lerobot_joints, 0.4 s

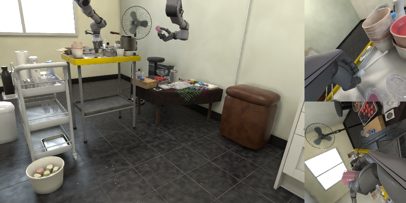R joints 9 -1 67 89 -79 52, 440 2 986, -10 86 51, 43 50 -76, 31, tips 14 24 124, 23 70 125, 5 71 125, -12 43 55, -28 40 51. L joints -17 33 80 58 -95 -149, 153 449 804, 3 -4 -100, 75 67 -1, 10, tips 16 -32 124, 21 -57 124, 5 -57 124, -12 -43 56, -28 -40 51. Torso joints 637. Base. Camera -1210 -704 1009, 85 39 -34, 43 -90 4
{"right_j1.pos": 9.1, "right_j2.pos": -1.0, "right_j3.pos": 67.0, "right_j4.pos": 88.8, "right_j5.pos": -79.0, "right_j6.pos": 51.9, "right_grip.pos": 33, "right_thumb_x.pos": 14.3, "right_thumb_y.pos": 24.1, "right_thumb_z.pos": 123.9, "right_index_x.pos": 22.5, "right_index_y.pos": 70.0, "right_index_z.pos": 125.1, "right_middle_x.pos": 5.0, "right_middle_y.pos": 70.7, "right_middle_z.pos": 124.5, "right_ring_x.pos": -11.8, "right_ring_y.pos": 42.8, "right_ring_z.pos": 55.2, "right_little_x.pos": -27.8, "right_little_y.pos": 40.3, "right_little_z.pos": 51.1, "left_j1.pos": -16.6, "left_j2.pos": 33.2, "left_j3.pos": 79.6, "left_j4.pos": 57.9, "left_j5.pos": -95.1, "left_j6.pos": -149.4, "left_grip.pos": 11, "left_thumb_x.pos": 15.5, "left_thumb_y.pos": -32.0, "left_thumb_z.pos": 123.7, "left_index_x.pos": 21.4, "left_index_y.pos": -57.5, "left_index_z.pos": 124.4, "left_middle_x.pos": 5.0, "left_middle_y.pos": -56.8, "left_middle_z.pos": 124.4, "left_ring_x.pos": -11.8, "left_ring_y.pos": -43.2, "left_ring_z.pos": 56.0, "left_little_x.pos": -27.7, "left_little_y.pos": -39.9, "left_little_z.pos": 50.7, "t1.pos": 637.3, "forward.pos": 0.0, "left.pos": 0.0, "turn_left.pos": 0.0}

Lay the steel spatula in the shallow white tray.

{"right_j1.pos": 9.1, "right_j2.pos": -1.0, "right_j3.pos": 67.0, "right_j4.pos": 88.9, "right_j5.pos": -79.1, "right_j6.pos": 51.9, "right_grip.pos": 17, "right_thumb_x.pos": 20.1, "right_thumb_y.pos": 62.2, "right_thumb_z.pos": 107.9, "right_index_x.pos": 22.6, "right_index_y.pos": 51.4, "right_index_z.pos": 119.2, "right_middle_x.pos": 4.0, "right_middle_y.pos": 50.6, "right_middle_z.pos": 115.7, "right_ring_x.pos": -11.7, "right_ring_y.pos": 42.9, "right_ring_z.pos": 55.1, "right_little_x.pos": -27.8, "right_little_y.pos": 40.3, "right_little_z.pos": 51.2, "left_j1.pos": -12.7, "left_j2.pos": 30.7, "left_j3.pos": 69.4, "left_j4.pos": 53.7, "left_j5.pos": -92.4, "left_j6.pos": -155.9, "left_grip.pos": 0, "left_thumb_x.pos": 21.1, "left_thumb_y.pos": -67.9, "left_thumb_z.pos": 105.7, "left_index_x.pos": 20.4, "left_index_y.pos": -40.4, "left_index_z.pos": 117.1, "left_middle_x.pos": 5.0, "left_middle_y.pos": -43.7, "left_middle_z.pos": 117.7, "left_ring_x.pos": -11.6, "left_ring_y.pos": -42.4, "left_ring_z.pos": 55.7, "left_little_x.pos": -27.5, "left_little_y.pos": -39.9, "left_little_z.pos": 50.7, "t1.pos": 637.3, "forward.pos": 0.0, "left.pos": -0.1, "turn_left.pos": 0.0}
